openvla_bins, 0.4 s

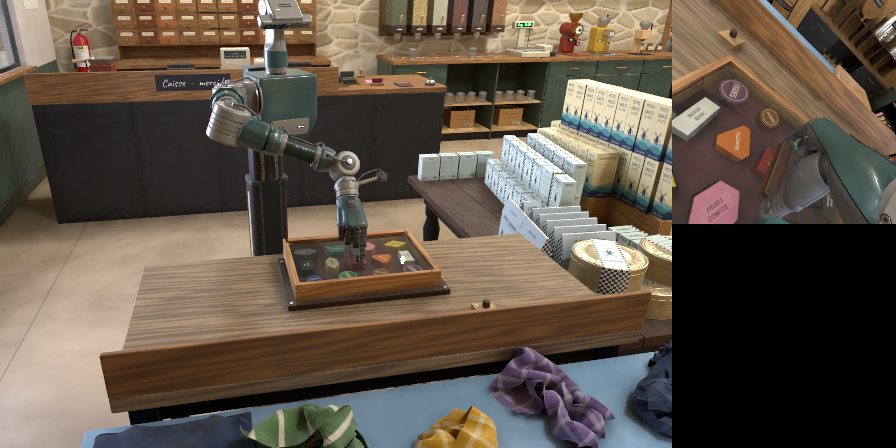R 54 66 1413, -2 91 41, 21 41 -89, 62, tips 15 -6 124, 15 99 126, 6 44 72, -10 40 62, -22 40 56. Base. Camera 699, 1 -92 -40

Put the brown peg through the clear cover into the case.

129 124 127 128 128 128 167 128 128 128 128 128 128 128 128 128 128 129 129 128 128 129 128 128 128
